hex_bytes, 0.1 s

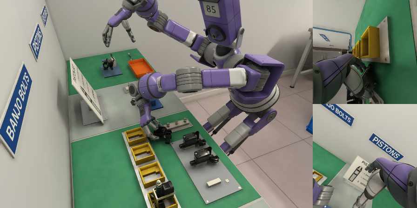R -173 309 891, 0 100 0, -94 0 -34, 96, tips 15 -12 123, 21 106 124, 4 106 125, -13 107 122. L -20 664 680, 67 72 -21, 29 1 96, 63, tips 15 -8 124, 24 -86 125, 7 -86 125, -10 -40 66. Base. Camera 1491, -2 59 80, 100 4 0

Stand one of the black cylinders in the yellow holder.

8008008008008008000008008008008008008008008008008008008008037FC812800800800581800800800800800800800800800800800800800800800
